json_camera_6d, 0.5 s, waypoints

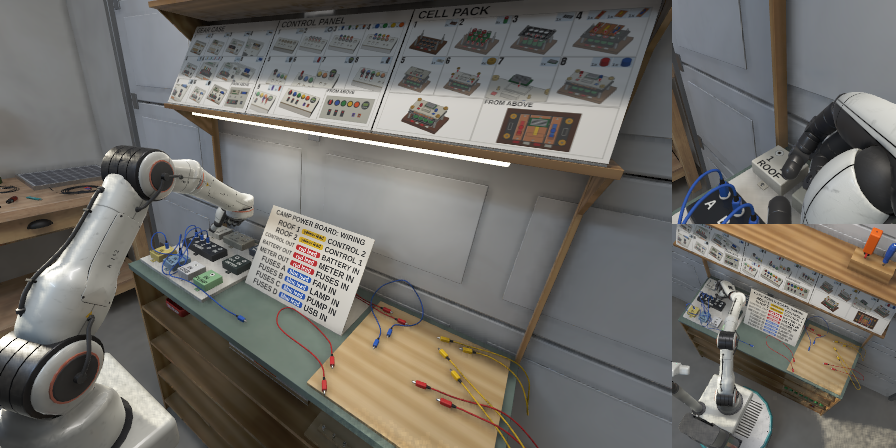R -490 5 1225, -65 59 47, 9 -55 83, 10, tips 25 45 155, 25 89 157, 9 62 102, -14 57 87, -31 56 81. Base. Camera 662, 6 -91 -40
{"arm": {"position": [-0.490, 0.005, 1.225], "rotation": [-0.751, -0.584, -0.307, 0.092, -0.554, 0.828], "gripper": 0.010, "thumb": [0.025, 0.045, 0.155], "index": [0.025, 0.089, 0.157], "middle": [0.009, 0.062, 0.102], "ring": [-0.014, 0.057, 0.087], "little": [-0.031, 0.056, 0.081]}, "base": [0.000, 0.000, 0.000]}

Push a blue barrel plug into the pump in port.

{"arm": {"position": [-0.480, -0.015, 1.155], "rotation": [-0.752, -0.544, -0.371, 0.183, -0.714, 0.676], "gripper": 0.009, "thumb": [0.025, 0.045, 0.155], "index": [0.025, 0.088, 0.157], "middle": [0.009, 0.062, 0.105], "ring": [-0.014, 0.057, 0.093], "little": [-0.030, 0.056, 0.084]}, "base": [0.000, 0.000, 0.000]}
